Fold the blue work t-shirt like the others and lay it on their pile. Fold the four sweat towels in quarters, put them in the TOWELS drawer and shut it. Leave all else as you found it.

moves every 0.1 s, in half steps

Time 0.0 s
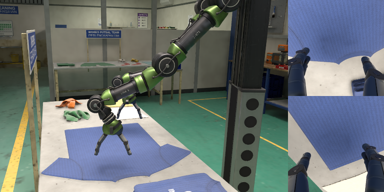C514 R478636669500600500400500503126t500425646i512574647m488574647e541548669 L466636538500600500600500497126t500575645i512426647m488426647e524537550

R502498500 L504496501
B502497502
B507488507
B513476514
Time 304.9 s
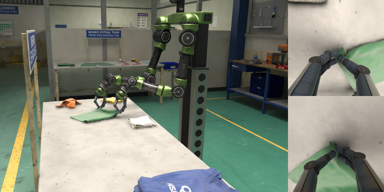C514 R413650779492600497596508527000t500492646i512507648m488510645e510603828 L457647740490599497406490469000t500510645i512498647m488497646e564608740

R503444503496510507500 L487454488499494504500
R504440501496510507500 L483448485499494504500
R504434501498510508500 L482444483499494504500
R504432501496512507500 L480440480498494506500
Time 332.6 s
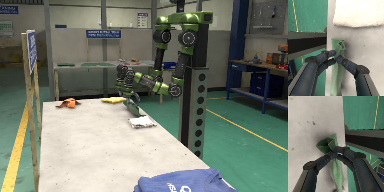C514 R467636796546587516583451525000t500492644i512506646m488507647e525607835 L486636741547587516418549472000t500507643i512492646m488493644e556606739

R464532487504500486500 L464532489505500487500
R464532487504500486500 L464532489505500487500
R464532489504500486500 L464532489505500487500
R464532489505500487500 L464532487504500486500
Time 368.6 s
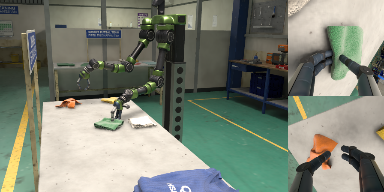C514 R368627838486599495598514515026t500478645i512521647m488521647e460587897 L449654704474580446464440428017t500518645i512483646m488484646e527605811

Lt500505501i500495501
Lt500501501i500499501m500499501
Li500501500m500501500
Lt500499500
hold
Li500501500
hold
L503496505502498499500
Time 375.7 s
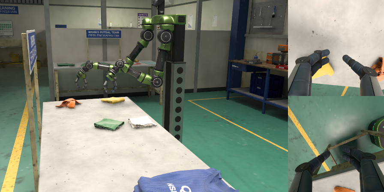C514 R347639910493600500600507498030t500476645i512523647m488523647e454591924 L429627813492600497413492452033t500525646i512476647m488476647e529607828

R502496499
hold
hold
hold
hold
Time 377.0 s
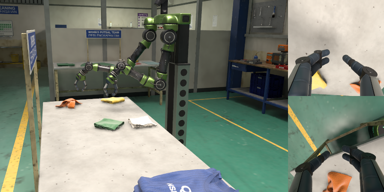C514 R353639877493600500600507498030t500476645i512523647m488523647e459591895 L435627780492600497413492452033t500525646i512476647m488476647e533607799

B511565500
B511565500
B511562499
B510556499
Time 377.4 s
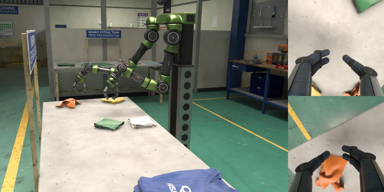C514 R357639850493600501600507498030t500476645i512523647m488523647e463591868 L439627752492600497413492452033t500525646i512476647m488476647e537607771

B508549500
L501498506500500502500 B507541500
B506531500
B504520500
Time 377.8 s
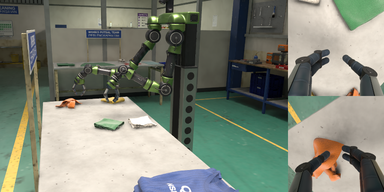C514 R360639833493600501600507498030t500476645i512523647m488523647e466591849 L441627736491600498413491452033t500525646i512476647m488476647e540607753

B501509500
hold
hold
hold
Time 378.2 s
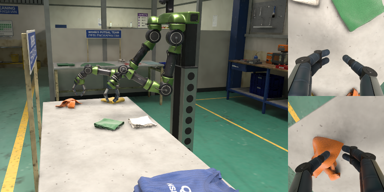C514 R360639834493600500600507497030t500476645i512523647m488523647e467591847 L441627736491600497413491452033t500525646i512476647m488476647e541607751

hold
hold
hold
hold
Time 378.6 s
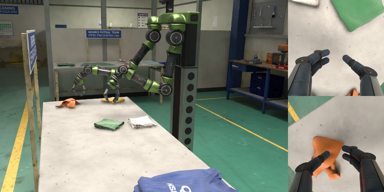C514 R360639833493600500600507498030t500476645i512523647m488523647e467591847 L441627735491600497413491452033t500525646i512476647m488476647e541607751

hold
R502506500
R500514498
R501524496
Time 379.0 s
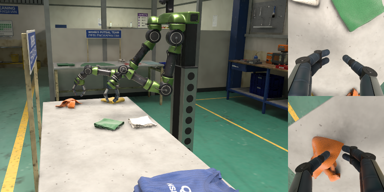C514 R360641833493600500600507498030t500476645i512523647m488523647e467591847 L441627735491600497413491452033t500525646i512476647m488476647e541607751

R499532496
R499538496500498498500
R499540496
R499540496
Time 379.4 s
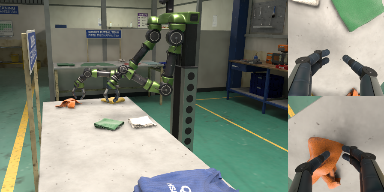C514 R359648832494600500600506498030t500476645i512523647m488523647e466590847 L441627735491600497413491452033t500525646i512476647m488476647e541607751

R499540496
R499540496
R499538496498500500500
R501532496
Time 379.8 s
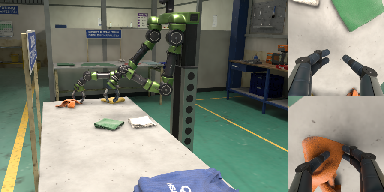C514 R358655831494600500600506498030t500476645i512523647m488523647e464589846 L441627735491600497413491452033t500525646i512476647m488476647e541607751

R500524498
R502514499500498500500
R502510500
Rt500498501
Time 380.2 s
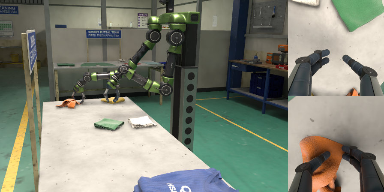C514 R358656831494600500600506499029t500477645i512523646m488523647e463588846 L442627735491600497413491452033t500525646i512476647m488476647e541607751

hold
hold
Rt500497501
Rt500503501i500496500m500495500
R502508500t500504500
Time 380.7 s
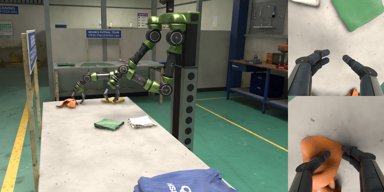C514 R358656831494600500600506499026t500478645i512521646m488521646e463588846 L442627735491600497413491452033t500525646i512476647m488476647e541607751

R498508500i500496500
R498508501t500505500i500496500m500495500
R498508501i500496500m500496500
R500508502t500503501m500496501
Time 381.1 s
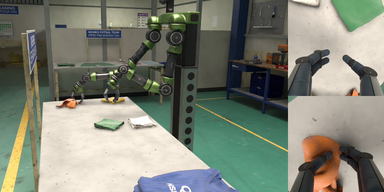C514 R357656831494600500600506499015t500484645i512516646m488515646e462587846 L441627735491600497413491452033t500525646i512476647m488476647e541607751

R500508500t500504501i500496501m500496501
R498508500t500504500m500495500
R498508501t500504501i500496501m500494500
R498508501t500505500i500495500m500494500
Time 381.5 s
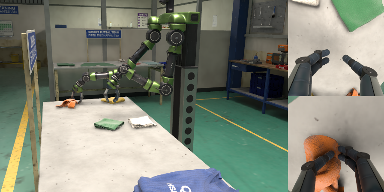C514 R355656831494600500600506499007t500488645i512513647m488511647e460586846 L442627735491600497413491452033t500525646i512476647m488476647e541607751

Ri500495500m500494500
Rt500505500i500494500m500494499
R504508501t500504500i500495500m500493499
Rt500505500i500495500m500498499
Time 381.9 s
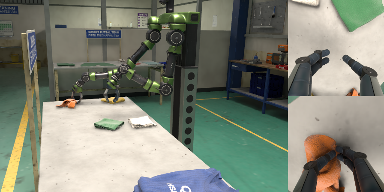C514 R355656831494600500600506499000t500491646i512507647m488508648e460586846 L442627735491600497413491452033t500525646i512476647m488476647e541607751

Rt500500499i500494500
Ri500494500
Rt500506497i500497498m500495498
Rt500517493i500491495m500488495
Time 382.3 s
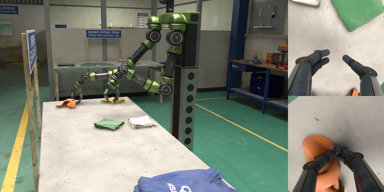C514 R355657831494600500600506499000t500491645i512503646m488507647e460586846 L441627735491600497413491452033t500525646i512476647m488476647e541607751

Rt500525487i500485491m500481491
Rt500526485i500483490m500479490
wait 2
Rt500519488
hold
Rt500518489i500486492m500485492
R502498500500500498500t500508494i500495496m500494495
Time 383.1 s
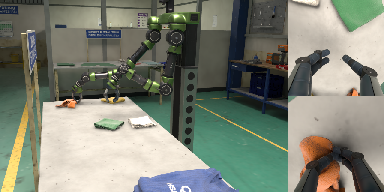C514 R355657831494600500600506499000t500499642i512501645m488503645e460586846 L441627735491600497413491452033t500525646i512476647m488476647e541607751

R502494500501500496500t500490501i500511501m500510500
R502490500t500481503i500519502m500519502
R502486500501500496500t500477503i500522502m500519502
R504482501499500496500t500484503i500520502m500514502
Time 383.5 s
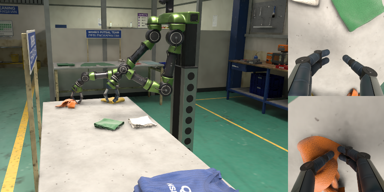C514 R355656831496600500600504499016t500483645i512515646m488517646e459585846 L441627735491600497413491452033t500525646i512476647m488476647e541607751

R504482501499500496500t500492501i500512501
R504484501i500503500m500502500
R504486499500500498500i500498500
R506486499500500498500
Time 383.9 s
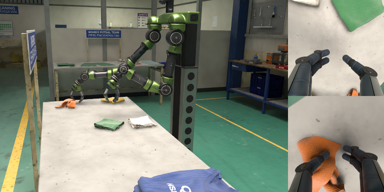C514 R356653831498600500600502499031t500476646i512525647m488523647e459585846 L441627735491600497413491452033t500525646i512476647m488476647e541607751

R509486498
R511486498
R511488498500500498500
R506490499
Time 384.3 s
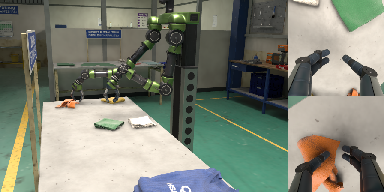C514 R357651831499600500600501499031t500476646i512523647m488523646e460586846 L441627735491600497413491452033t500525646i512476647m488476647e541607751

hold
hold
hold
R500500502500508500500
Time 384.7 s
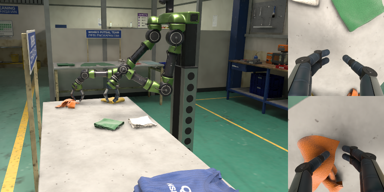C514 R357651831500600500600500499031t500476646i512523647m488523646e460585846 L441627735491600497413491452033t500525646i512476647m488476647e541607751

R497502503500516502500
R495504503500526502500
R495506505501532502500
R493508504501538502500
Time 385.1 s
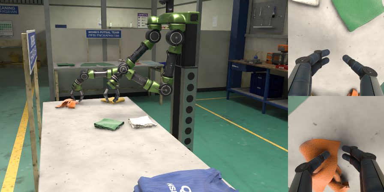C514 R356652832499600500599501484031t500476646i512523647m488523646e458584845 L441627735491600497413491452033t500525646i512476647m488476647e541607751

R495512503501538504500
R498512501501536504500
R500512500501532502500
R502514500500522502500
